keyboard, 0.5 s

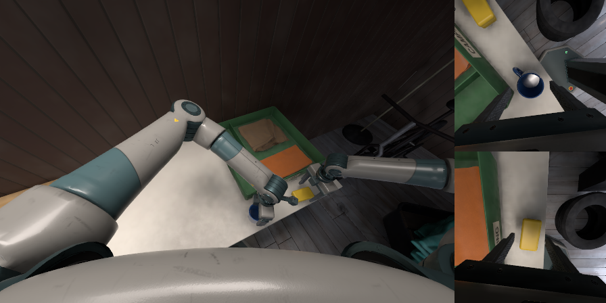R 400 739 280, 0 100 0, 28 0 -96, 84. L 140 708 179, 0 100 0, -8 0 -100, 104. Base. Head 0 54. Camera 814, 0 82 58, 100 0 0

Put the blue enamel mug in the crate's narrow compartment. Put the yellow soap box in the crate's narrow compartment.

R> f43 L> f44
